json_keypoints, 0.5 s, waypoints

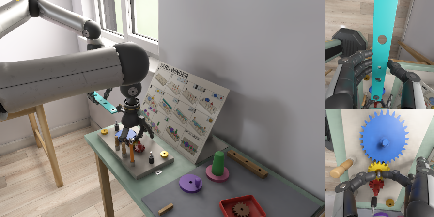R 528 -9 840, 0 1 -100, 95 32 0, 10, tips 0 -17 129, 23 88 141, 0 11 131, -23 78 145. L 494 286 915, -5 0 -100, 99 11 -5, 30, tips 0 24 145, 23 -23 146, 0 -23 146, -23 -24 146. Base. Camera 215 -770 1422, 45 76 -47, 86 -51 -1
{"right": {"points": [528.5, -10.3, 959.8, 513.8, -14.1, 839.8, 542.5, -4.5, 839.8], "thumb": [0.0, -16.7, 129.1], "index": [23.0, 88.0, 140.5], "middle": [0.0, 11.3, 130.8], "ring": [-23.0, 77.7, 145.1]}, "left": {"points": [500.9, 286.1, 1035.1, 519.3, 288.7, 913.9, 469.7, 283.0, 916.6], "thumb": [0.0, 24.4, 144.6], "index": [23.0, -23.3, 146.2], "middle": [0.0, -23.3, 146.1], "ring": [-23.0, -23.5, 146.1]}, "base": [0.0, 0.0, 0.000]}

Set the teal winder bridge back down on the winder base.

{"right": {"points": [528.2, -11.1, 963.9, 511.8, -15.4, 843.9, 544.0, -4.7, 843.9], "thumb": [0.0, -19.2, 129.0], "index": [23.0, 89.0, 140.5], "middle": [0.0, 13.3, 130.9], "ring": [-23.0, 78.1, 144.8]}, "left": {"points": [501.0, 286.0, 1035.3, 512.1, 287.8, 914.5, 477.1, 283.8, 916.4], "thumb": [0.0, -0.8, 134.0], "index": [23.0, -10.3, 142.2], "middle": [0.0, -9.1, 141.5], "ring": [-23.0, -9.5, 142.1]}, "base": [0.1, 0.0, 0.000]}
